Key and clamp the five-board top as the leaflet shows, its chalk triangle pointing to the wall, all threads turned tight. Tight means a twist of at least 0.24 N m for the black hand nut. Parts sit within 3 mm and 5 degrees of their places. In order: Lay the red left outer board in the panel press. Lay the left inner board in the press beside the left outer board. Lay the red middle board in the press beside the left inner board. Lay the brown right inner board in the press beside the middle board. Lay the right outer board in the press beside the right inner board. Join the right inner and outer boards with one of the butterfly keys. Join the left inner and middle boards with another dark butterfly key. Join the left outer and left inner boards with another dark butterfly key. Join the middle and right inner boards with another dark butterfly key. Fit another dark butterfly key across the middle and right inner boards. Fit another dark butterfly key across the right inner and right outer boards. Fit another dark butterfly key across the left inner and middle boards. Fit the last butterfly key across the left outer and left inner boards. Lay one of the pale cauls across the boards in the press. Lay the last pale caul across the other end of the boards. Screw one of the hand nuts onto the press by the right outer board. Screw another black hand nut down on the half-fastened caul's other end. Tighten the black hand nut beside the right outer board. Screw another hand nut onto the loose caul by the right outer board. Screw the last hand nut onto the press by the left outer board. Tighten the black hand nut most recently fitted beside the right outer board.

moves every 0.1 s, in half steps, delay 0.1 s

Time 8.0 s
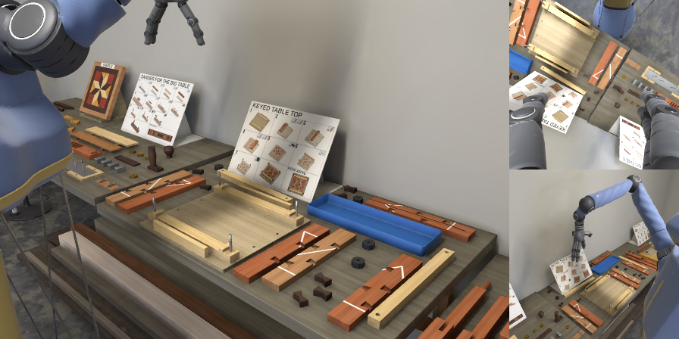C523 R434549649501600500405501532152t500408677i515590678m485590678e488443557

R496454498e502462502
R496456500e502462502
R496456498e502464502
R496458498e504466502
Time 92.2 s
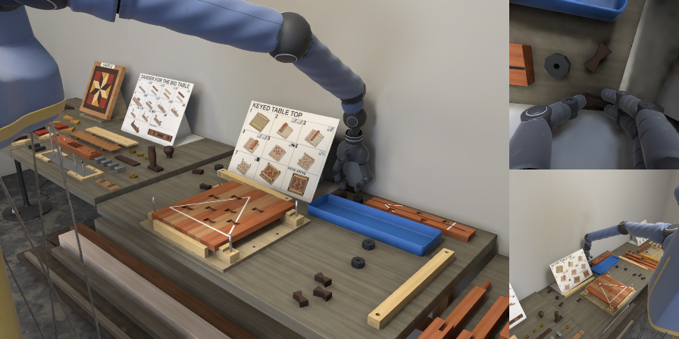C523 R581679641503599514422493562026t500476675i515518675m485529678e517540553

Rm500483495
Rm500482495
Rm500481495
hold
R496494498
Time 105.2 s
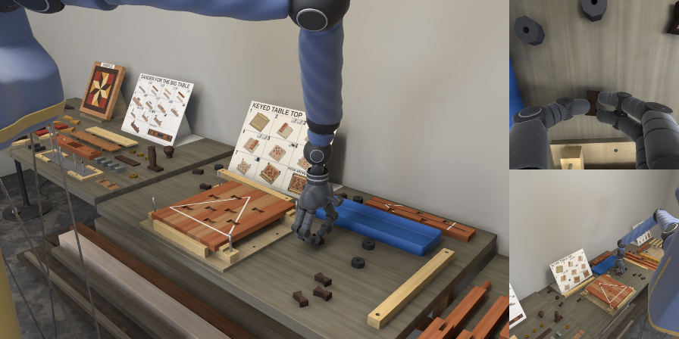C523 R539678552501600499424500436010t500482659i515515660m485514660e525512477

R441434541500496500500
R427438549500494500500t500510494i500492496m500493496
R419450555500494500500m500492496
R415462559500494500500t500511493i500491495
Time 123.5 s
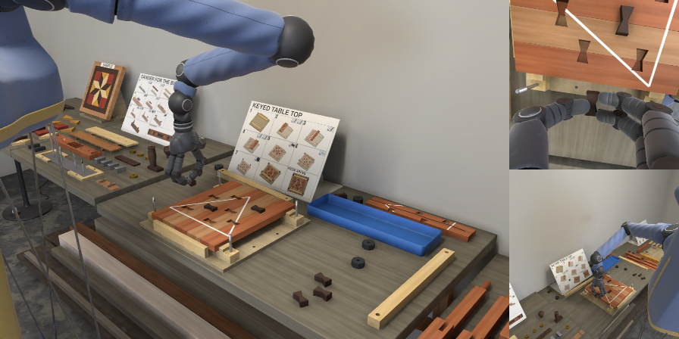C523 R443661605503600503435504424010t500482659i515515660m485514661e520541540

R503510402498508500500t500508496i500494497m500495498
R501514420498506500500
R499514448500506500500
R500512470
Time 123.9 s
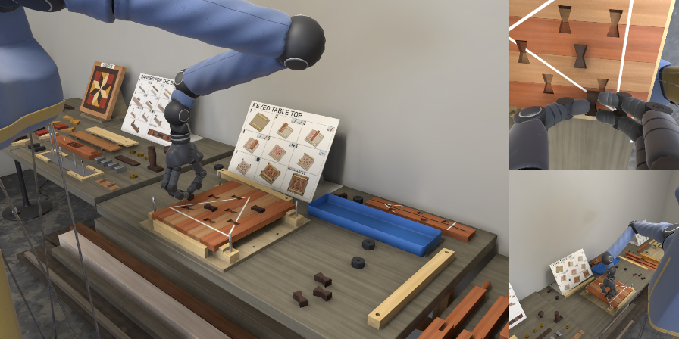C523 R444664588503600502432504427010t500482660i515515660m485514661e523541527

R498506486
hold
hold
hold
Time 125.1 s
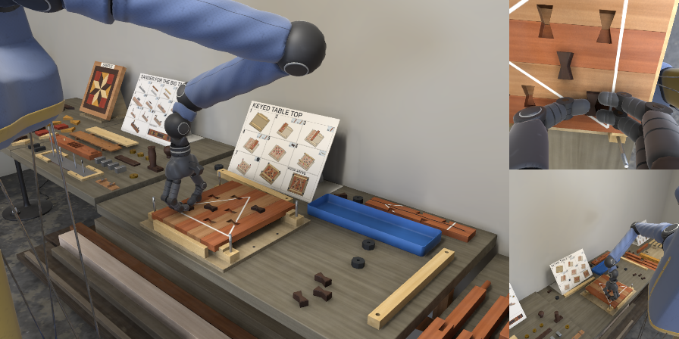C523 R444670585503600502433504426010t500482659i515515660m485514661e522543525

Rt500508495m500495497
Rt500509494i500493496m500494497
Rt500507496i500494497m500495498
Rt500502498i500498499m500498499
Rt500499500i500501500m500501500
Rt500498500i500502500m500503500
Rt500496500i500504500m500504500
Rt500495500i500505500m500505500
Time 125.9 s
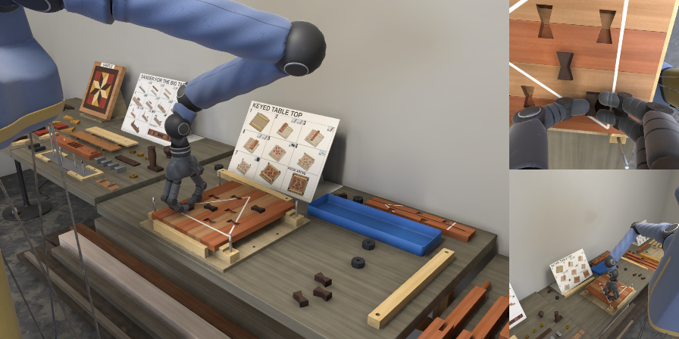C523 R444670585503600502433504426014t500480659i515517660m485516661e522543525

Ri500505500m500506500
Ri500503500m500504500
hold
hold
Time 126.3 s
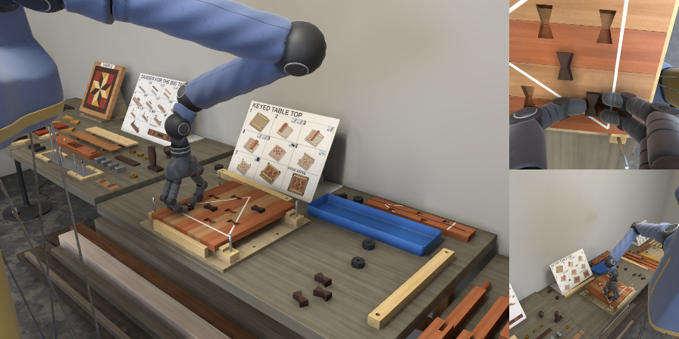C523 R444670585503600502433504426022t500477659i515521660m485521661e522543525

Rt500501500
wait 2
R500486494
R506472488
R522460470500504498500
R537456447500506498500
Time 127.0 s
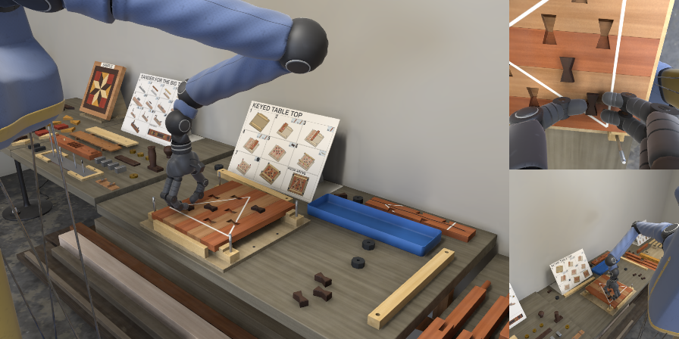C523 R447665582504600502432504427022t500477659i515521660m485521661e524539520

R553460427500508500500
R565468413500510500500
R571470409502512500500
R573472407502512500500
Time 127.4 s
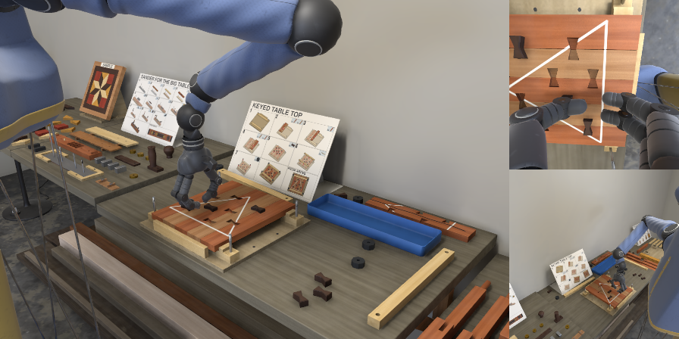C523 R463657562504600503426505433022t500477659i515521660m485521661e527524494

R571474407500510500500
R573476407500510498500
R573478407502512498500
R573484407502512500500e466410388
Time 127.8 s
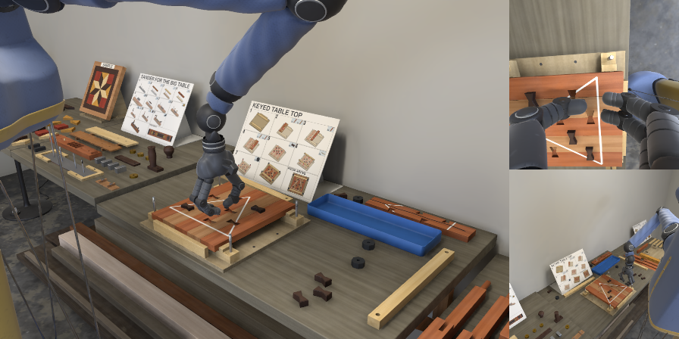C523 R477653543505600502421505439022t500477659i515521660m485521661e523504468

R575494405500512500500e463420403
R573506407502510500500e465434422
R571522407502510498500e471446444
R571532409500510498500e477462458
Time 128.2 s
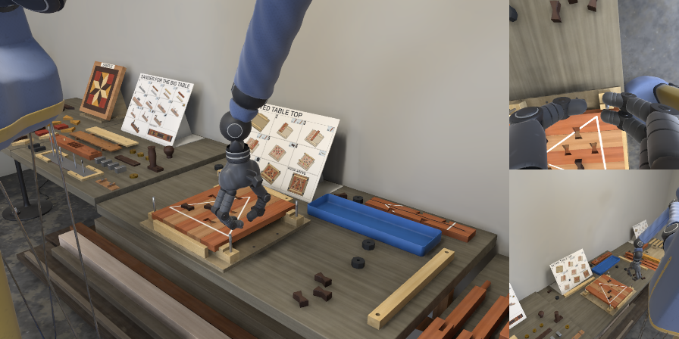C523 R494656523505600502416506446022t500477659i515521660m485521661e516489451

R569540411500510498500
R567544413502510498500
R567546411502510498500
R565544413502510498500
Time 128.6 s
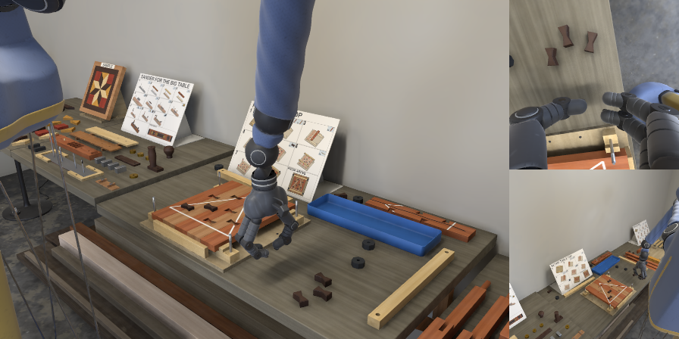C523 R509666503506600502412506453022t500477659i515521660m485521661e513485446

R561542419500510498500e500508498
R553538429500508498500
R537528449502506498500
R522516468500504498500
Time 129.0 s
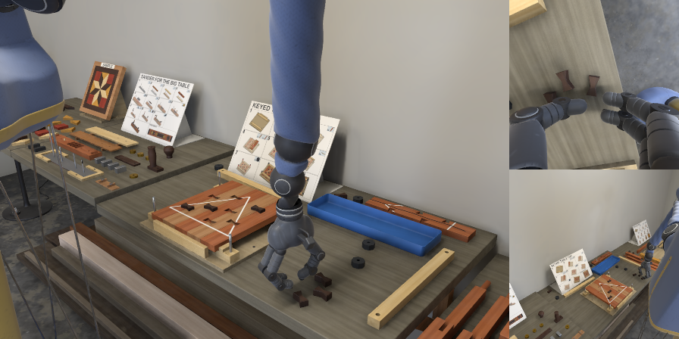C523 R521675488506600503409507458022t500477659i515521660m485521661e513486447

R510504484
R502498496
hold
hold
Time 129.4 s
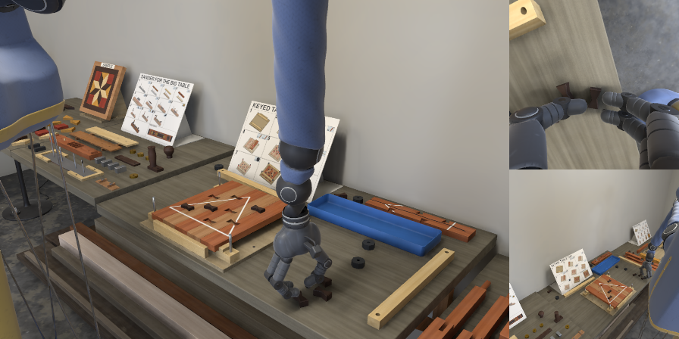C523 R523676486507600502409507459022t500477659i515521660m485521661e514486447

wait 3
R498498502
hold
R498498500
hold
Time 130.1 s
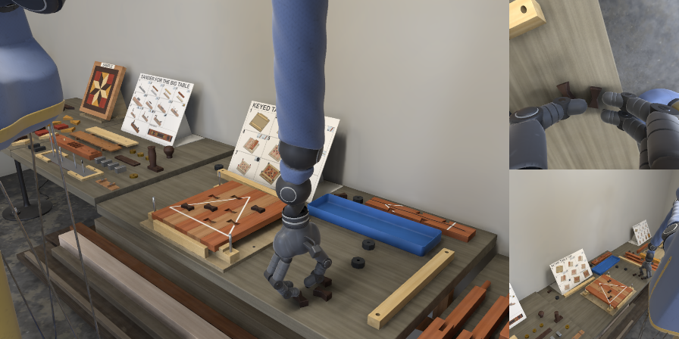C523 R523676486507600502409507459022t500477659i515521660m485521661e514486447

hold
R496512500498508508500
R496524500496514514500
R500528500496510508500
R500524500t500504500i500496500m500495500
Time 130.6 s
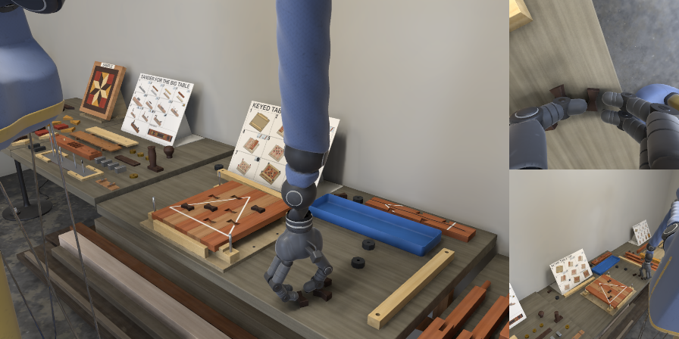C523 R522681486501600500406501465022t500477659i515521660m485521661e516491451

R498512498t500505500i500495500m500494500
R496500500i500495500
R496496500500500500500t500504500i500495500m500495500
Rt500503500i500496500
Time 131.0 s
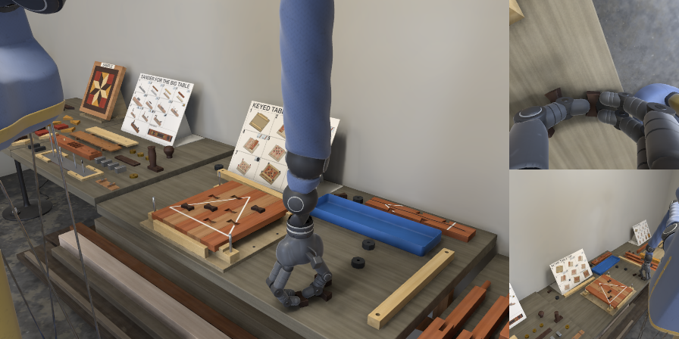C523 R522683486501600499406501465011t500482659i515516660m485516661e517492452

Rt500499499i500499500m500499499
Rt500506495i500495497m500494496
Rt500512491i500490494m500489493
Rt500515490i500488493m500488493
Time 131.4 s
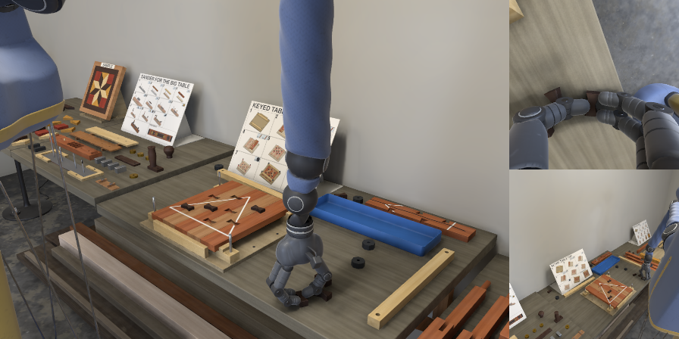C523 R522683486501600499406500465011t500482659i515515660m485514660e517492452

hold
Rt500516490i500487493m500487493
Rt500515491i500488494m500488494
hold
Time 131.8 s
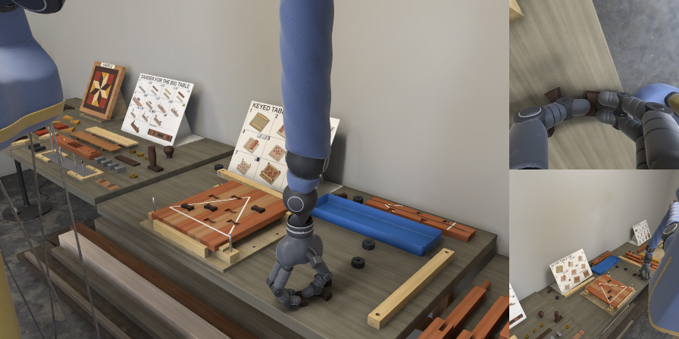C523 R522683486501600499406500465010t500482659i515515660m485514660e517492452

R498496500t500514492m500489495
R496484504t500513492i500489495
R490470510500498500500i500490495m500490495
R476456526500496500500t500512492
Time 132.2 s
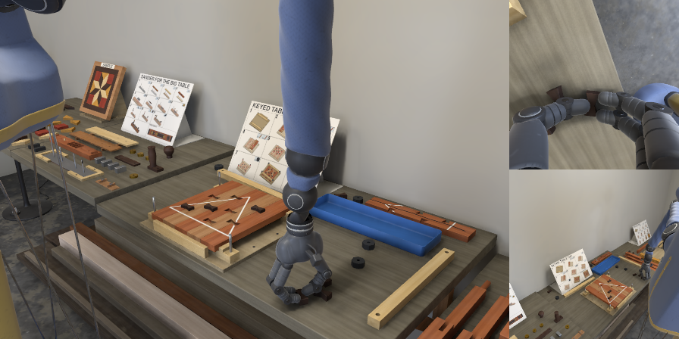C523 R522680487501600500406500465010t500482659i515515660m485514660e516490450

R463446545500492500500t500511493i500491495m500491496
R449444565500488500500i500492496m500492496e492490486
R435448581500486500500e498502496
R431452587500486500500t500510494e504510506
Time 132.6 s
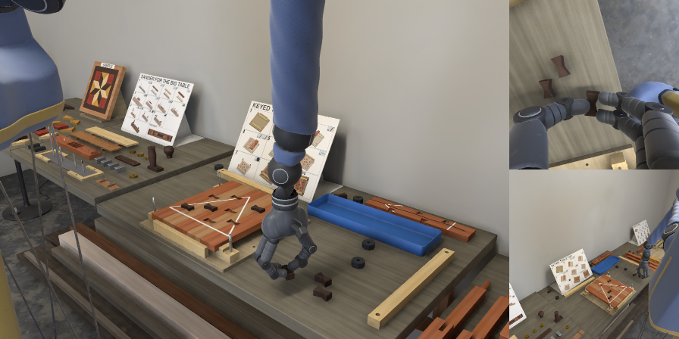C523 R509667503501600500410501456010t500482659i515515660m485514660e514486447

R431454587500486500500
R429456589500486500500
R427460591500486500500m500493497
R427468593500484500500
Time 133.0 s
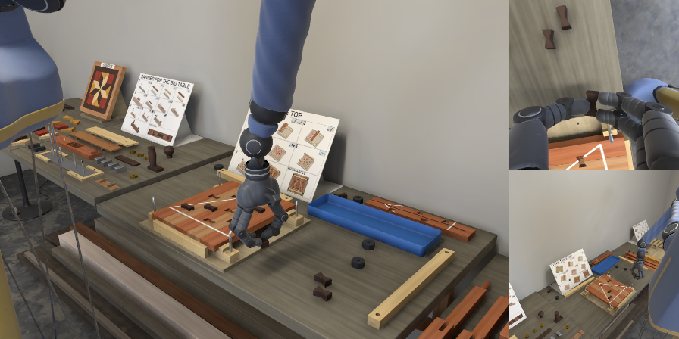C523 R496658521502600501415502447010t500482659i515515660m485514660e516490451

R427476593500484500500
R425492593500484500500
R423508593500484500500
R423518593500486500500
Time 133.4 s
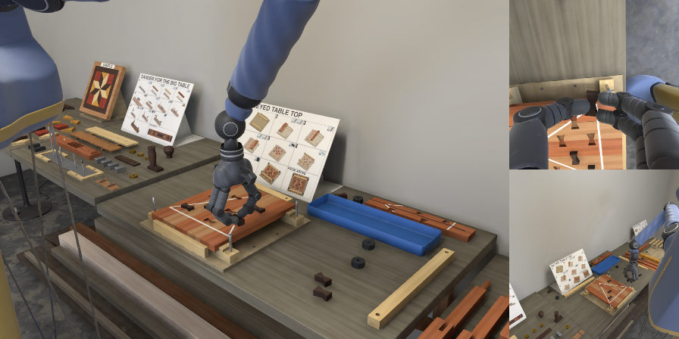C523 R480657541502600501423503437010t500482659i515515660m485514661e523503467

R427524591500486498500
R433528583500486498500
R441526571500488500500e509564592
R457520549500492500500
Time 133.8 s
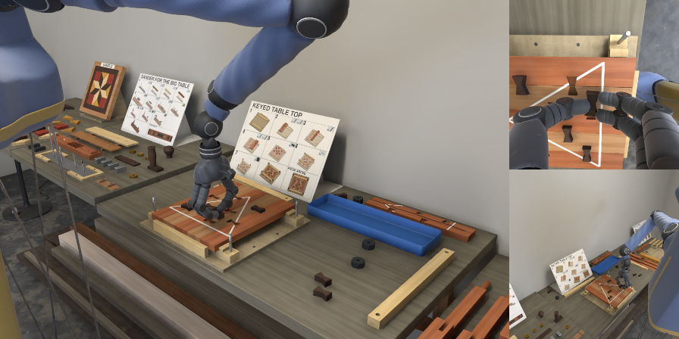C523 R465664562503600502430503429010t500482659i515515660m485514661e526521489

R476514526500494498500
R488506508
hold
hold
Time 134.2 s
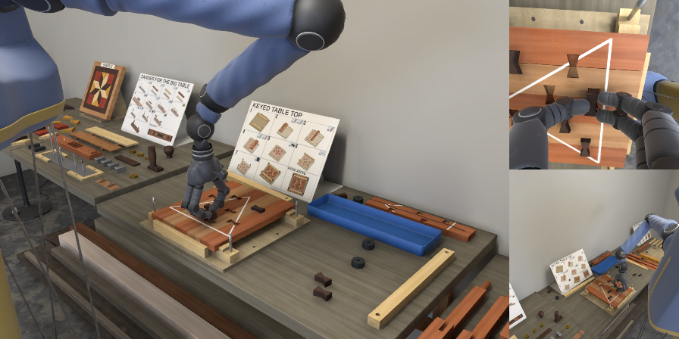C523 R463665564503600502431504427010t500482659i515515660m485514661e527525495

R498498500
hold
R498506500500498502500
R498516498
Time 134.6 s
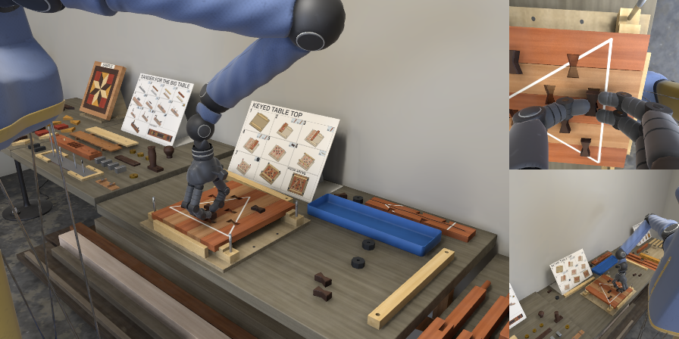C523 R463666564503600502432503427010t500482659i515515660m485514661e527525495

R496516498
R496512498
R498510498
R498508498
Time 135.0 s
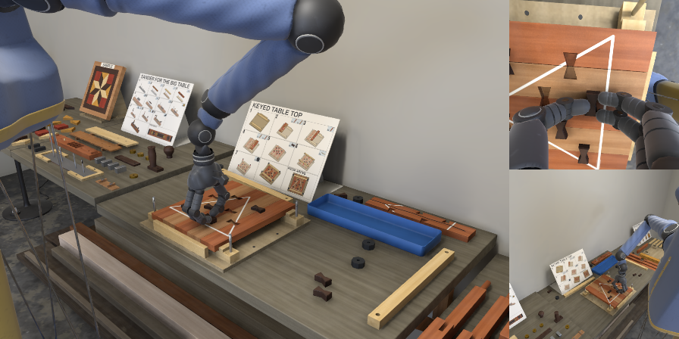C523 R463670564502600502432503427010t500482659i515515660m485514661e526527496

R498504498
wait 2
Rt500505497i500496498m500496498
Rt500501500i500499500m500499500
Rt500498500i500502500m500502500
Rt500497500i500503500m500503500
Rt500495500i500505500m500505500
Rt500495500i500505500m500507500
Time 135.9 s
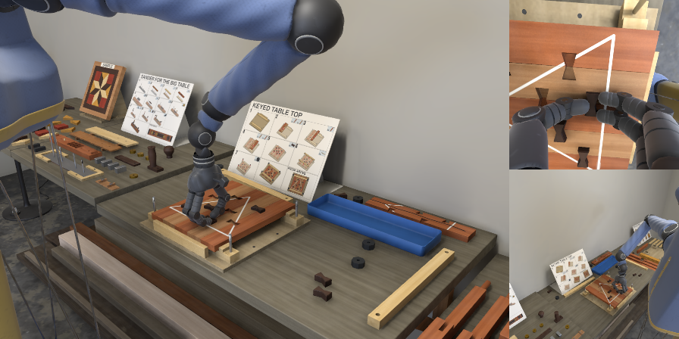C523 R463671563502600502432503427014t500480659i515517660m485516661e526527496

Rt500497500i500504500m500505500
Rt500500499
hold
hold
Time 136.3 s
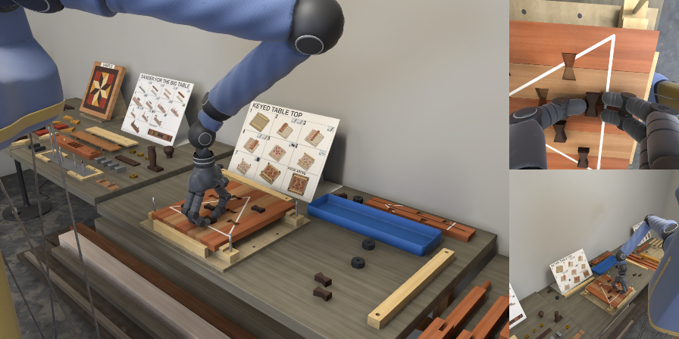C523 R463671564502600502432503427022t500477658i515522660m485521660e526527496

Rm500500499
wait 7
R500486496
R506474490
R524464478500502500500
R544458465498504502500
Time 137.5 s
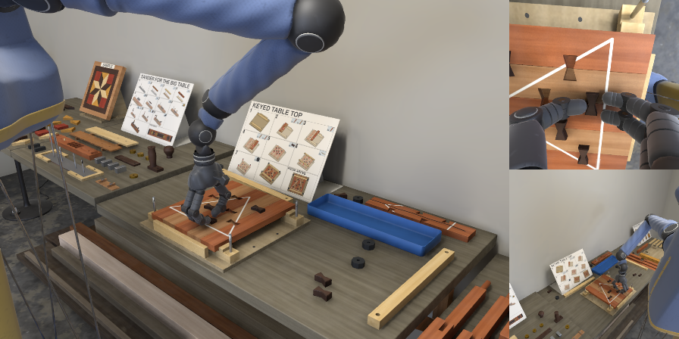C523 R465667562502600502432503427022t500477658i515522660m485521660e526523491

R563458451496504504500
R579464437496506504500
R587474431496508504500
R589480431496508504500
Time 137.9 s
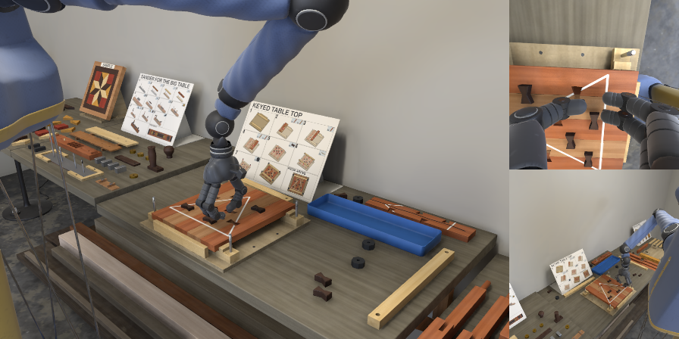C523 R480659550500600499429499430022t500477658i515522660m485521660e524508473

R589492433496508504500
R589504431496506502500
R589514429496506502500
R587522431496508504500e488478466
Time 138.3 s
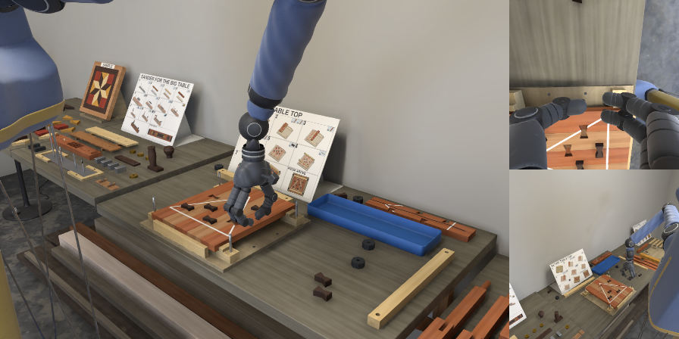C523 R500659535497600496425495434022t500477658i515522660m485521660e520498461

R587530431496508504500e492492476
R587532431498506502500
R583532433498506502500
R581534433496506502500
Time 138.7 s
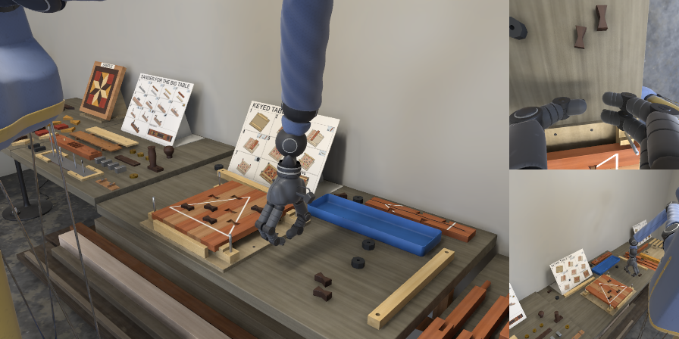C523 R520667519492599493422490438022t500477658i515522660m485521660e519496457

R577534437496506502500
R565530447498506502500
R543522461
R526512478500502500500
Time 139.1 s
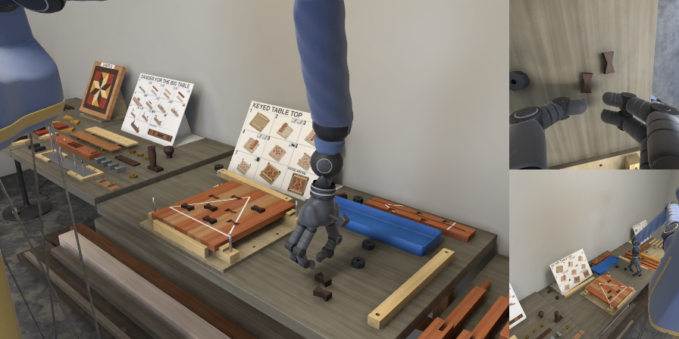C523 R536675507489599492419486442022t500477658i515522660m485521660e520498459

R510502490
R502498496
hold
hold
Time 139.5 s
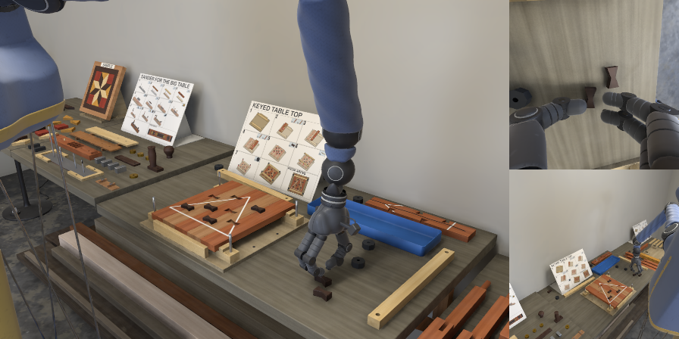C523 R538676505489599492419486443022t500477658i515522660m485521660e520498459

R498510500498502498500
R498524500
R500526500
R498522500t500504500i500495499m500496500
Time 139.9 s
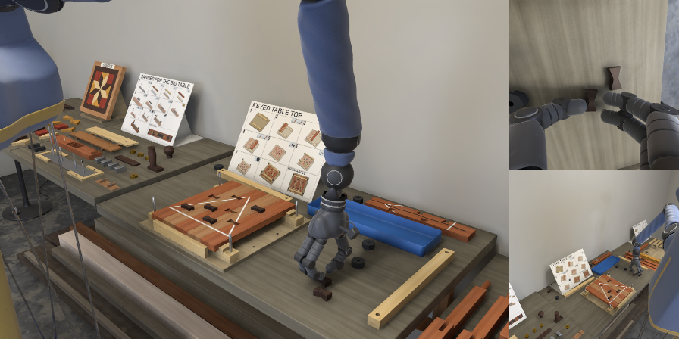C523 R539681505489599491419486444022t500477658i515522660m485521660e521501462

R496512498t500505500m500495500
Ri500495500
Rt500503500i500495500m500495500
R498496500t500503500m500496500
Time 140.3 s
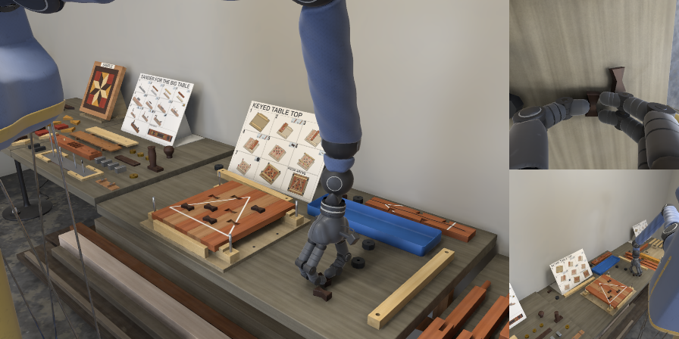C523 R538682505489599491419486444012t500482658i515516660m485516660e521502463

Rt500499500i500497500
Rt500505496i500495497m500496497
Rt500512492i500489494m500491495
Rt500517489i500486492m500488493
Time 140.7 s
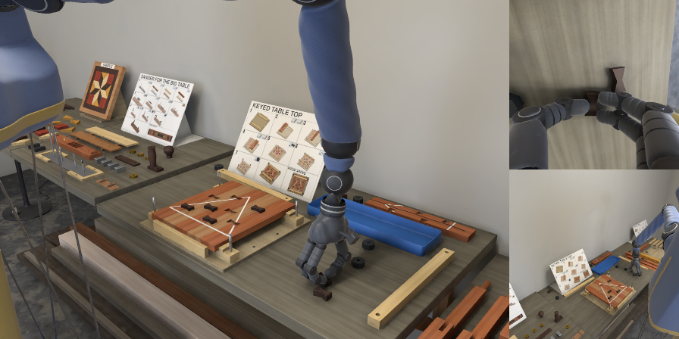C523 R539682505489599491419486444011t500482658i515515660m485515660e521502464

hold
Rt500518489i500485492m500487493
Rt500517490m500487494
Rt500514492i500488494m500490495
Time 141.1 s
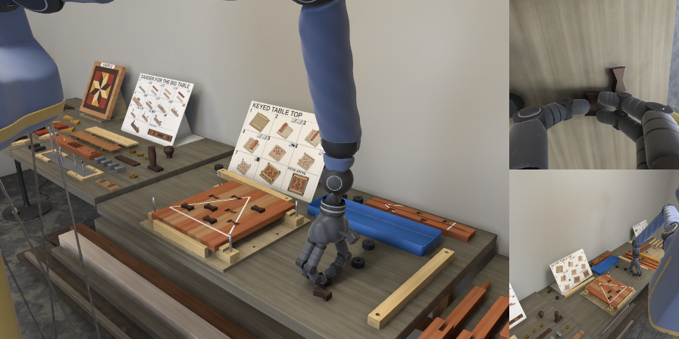C523 R539682505489599491419486444011t500482659i515515660m485515660e521502463

R496496500t500511494i500490495m500492496
R494486502t500510494i500491495m500493496
R490474508i500491496m500493497
R478460524502498500500t500509494m500494497
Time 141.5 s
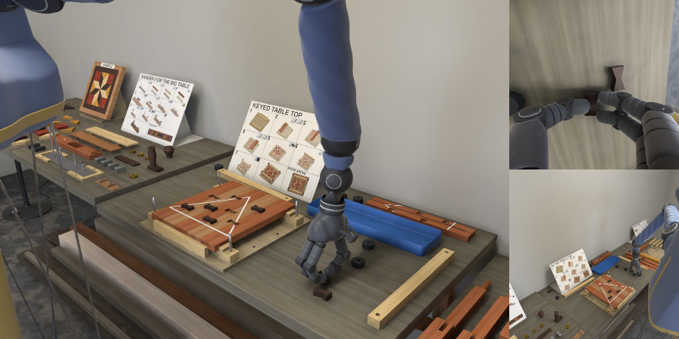C523 R538680506489599491419486444011t500482659i515515660m485514660e521500462

R463452543i500492496
R445454563500496498500t500509495
R433458577500494498500t500510494i500491495
R427464583502494498500t500511493i500490495m500493496
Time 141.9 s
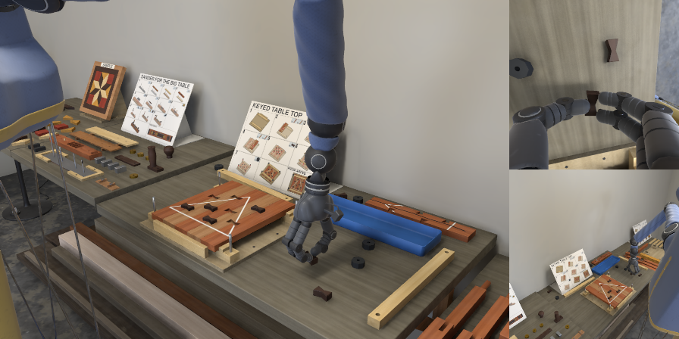C523 R527670519491599492420488441011t500482659i515515661m485514660e520498461

R427466585502492498500t500512493m500492496
R425468587502492498500
R425472585502494500500
R423474587502494500500
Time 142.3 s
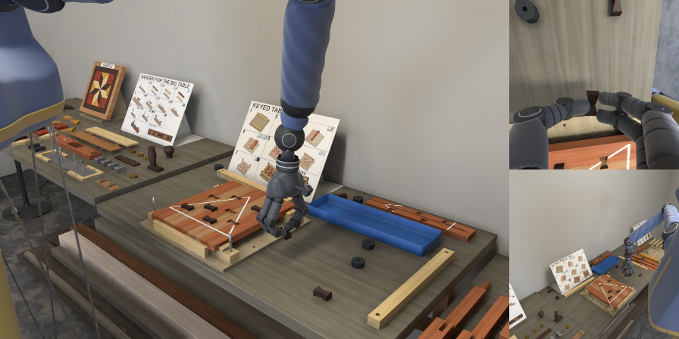C523 R511664538494600493424491436011t500482659i515515661m485514660e522502466

R423478589502494498500
R425484587502492498500t500508495i500492496m500495498
R425492587502492498500
R421500589502494498500i500493496e513552584
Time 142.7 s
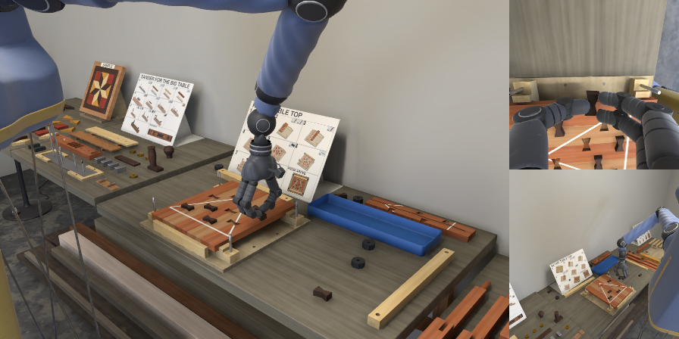C523 R493661561496600495428494431011t500482659i515515661m485514660e525512479

R423508585500494498500e513548592
R429510581502494498500
R441514567502494498500
R461514541
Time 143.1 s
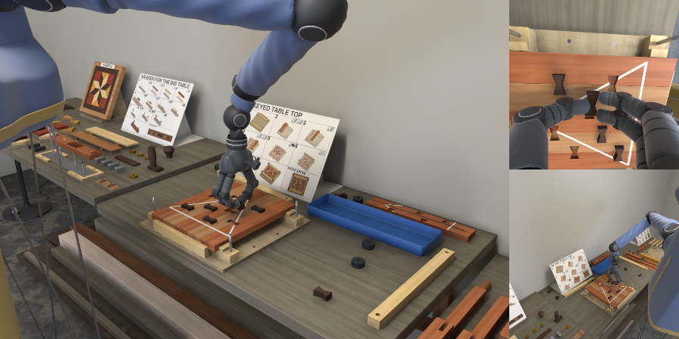C523 R481663576498600496430495428011t500482659i515515661m485514660e527523498

R476510522502498500500
R488502508
hold
hold
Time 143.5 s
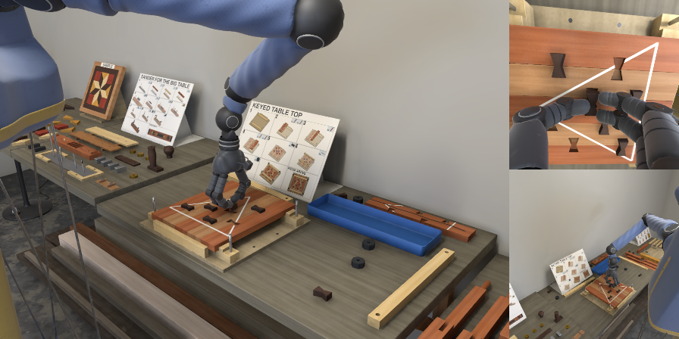C523 R478665579498600496431496428011t500482659i515515661m485514660e527525502

hold
R498506500496500504500
R500516500492500506500
R500516500494500504500
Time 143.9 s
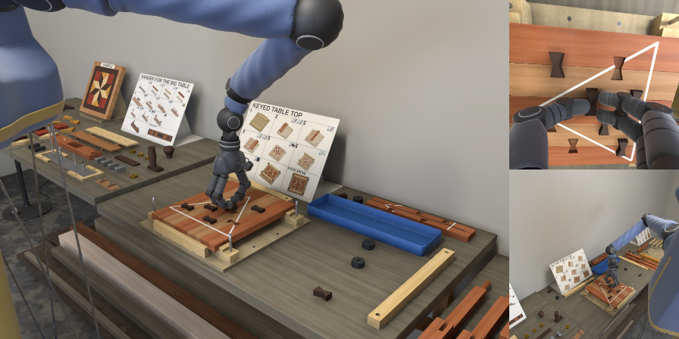C523 R478667579495600493431492428011t500482659i515515661m485514660e527526504

R498510498
R498508498
R498508498t500509495i500492496
R498506498t500511494i500490495m500493497
